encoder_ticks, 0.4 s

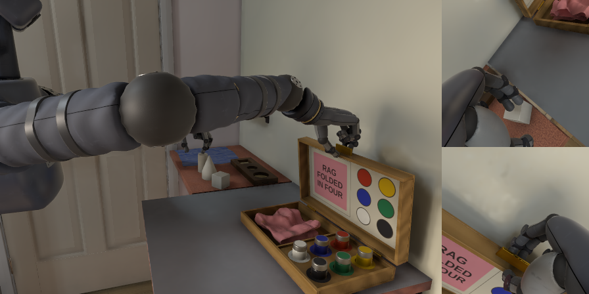R joints 105 35 -104 72 61 -42 51, 777 -206 1018, 38 2 -92, 92 6 38, 16, tips 16 34 122, 23 65 124, 6 66 124, -10 40 64, -21 39 58. L joints 59 51 -43 120 61 -87 32, 513 192 936, 0 0 -100, -93 38 0, 40, tips 15 -19 124, 23 -74 125, 6 -74 125, -10 -40 66, -21 -39 59. Torso joints 591. Base. Camera 307 -790 1216, 28 92 -26, 96 -29 0
3239,2445,870,2868,2737,1568,2633,16,16,34,122,23,65,124,6,66,124,-10,40,64,-21,39,58,2714,2626,1557,3414,2746,1059,2416,40,15,-19,124,23,-74,125,6,-74,125,-10,-40,66,-21,-39,59,591,0,0,2048

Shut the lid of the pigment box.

3219,2587,887,3140,2493,1514,2847,31,15,24,124,24,70,125,6,70,125,-10,40,66,-21,39,60,2714,2625,1557,3413,2745,1058,2416,40,15,-19,124,23,-74,125,6,-74,125,-10,-40,65,-22,-39,60,591,0,0,2048
